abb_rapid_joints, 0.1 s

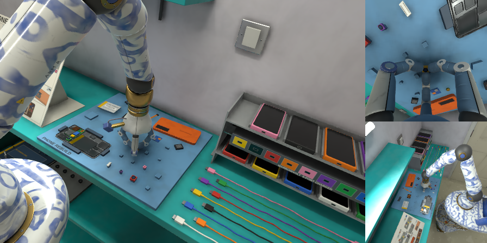R joints 33 35 30 118 -30 35 -14, 458 -53 825, 0 0 -100, 85 53 0, 12, tips 0 -15 133, 11 6 133, -12 7 132. Torso joints 504. Base. Camera -34 -390 1375, 76 30 -57, 47 -87 17
MoveAbsJ [33.1,34.5,30.5,118.2,-29.9,34.7,-14.0], vmax, fine, tool0;
g_MoveTo 11.7;
Set_thumb [0.0,-14.8,132.5];
Set_index [11.2,6.3,132.6];
Set_middle [-12.1,6.8,132.3];
Set_torso [503.7];
Set_base [0.0,0.0,0.0];

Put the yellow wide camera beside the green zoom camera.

MoveAbsJ [30.8,32.6,31.7,121.0,-30.0,34.0,-13.3], vmax, fine, tool0;
g_MoveTo 0.0;
Set_thumb [0.0,-13.1,131.3];
Set_index [8.8,4.7,130.6];
Set_middle [-9.4,5.3,130.4];
Set_base [-0.1,0.1,0.0];
